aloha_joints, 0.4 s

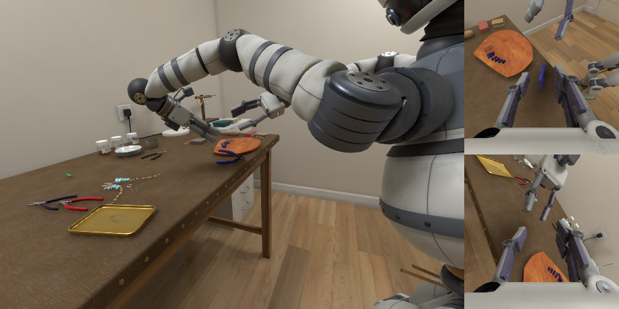R joints 128 5 71 83 -23 -8 86, 462 239 157, 17 93 -34, 74 11 67, 55. L joints 140 11 -60 72 -100 113 -146, 458 351 122, 19 -77 -61, -98 -20 -5, 44. Torso joints 386. Camera -208 487 260, 91 -29 -30, -32 -95 -6
[2.443, 0.188, -1.039, 1.250, -1.746, 1.964, -2.553, 0.37, 2.234, 0.084, 1.247, 1.455, -0.408, -0.143, 1.494, 0.46, 0.386]

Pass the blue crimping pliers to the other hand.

[2.407, 0.224, -0.928, 1.085, -1.868, 1.920, -2.507, 0.37, 1.889, 0.216, 1.427, 1.626, -0.765, 0.144, 1.180, 0.46, 0.386]
